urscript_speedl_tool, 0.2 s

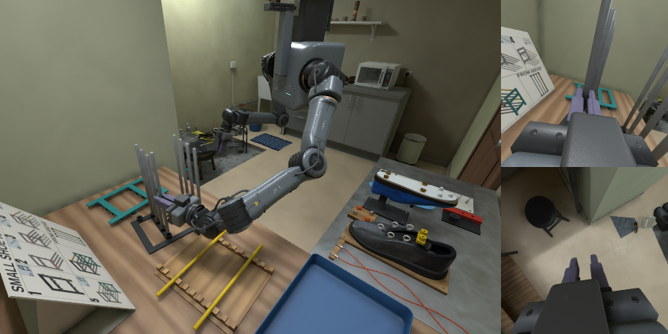R -159 599 1204, -28 96 -9, -51 -6 86, 24. L -272 466 574, -88 0 48, 48 0 88, 10. Base. Camera 644, 2 51 86, 100 -3 0

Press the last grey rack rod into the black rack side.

speedl(in_tool([0.000, 0.000, 0.000, 0.00, 0.00, 0.00]), a=5) # right
rq_move(190) # right
speedl(in_tool([-0.019, 0.005, 0.006, 0.00, 0.00, 0.00]), a=5) # left
rq_move(255) # left
set_base([0.000, 0.000, 0.00])
